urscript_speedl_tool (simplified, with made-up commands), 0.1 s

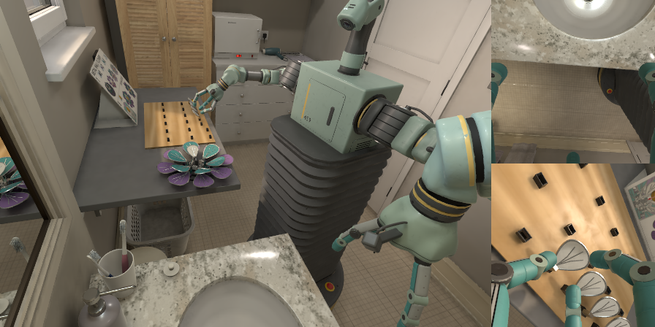R -186 566 1264, -67 71 -21, -61 -35 71, 41, tips 0 -28 147, 25 14 147, -25 15 147. L 263 368 244, 0 100 0, -79 0 61, 142, tips 0 82 147, 71 -41 147, -71 -41 147. Base. Camera 645, 5 58 81, 100 -9 0

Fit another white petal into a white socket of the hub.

right: speedl(in_tool([0.002, -0.001, 0.047, 0.00, 0.00, 0.00]), a=5)
right: rq_move(181)
right: set_thumb([0.000, 0.000, 0.000])
right: set_index([0.000, 0.000, 0.000])
right: set_middle([0.000, 0.000, 0.000])
left: speedl(in_tool([0.000, 0.000, 0.000, 0.00, 0.00, 0.00]), a=5)
left: rq_move(0)
left: set_thumb([0.000, 0.000, 0.000])
left: set_index([0.000, 0.000, 0.000])
left: set_middle([0.000, 0.000, 0.000])
set_base([0.000, 0.000, 0.00])
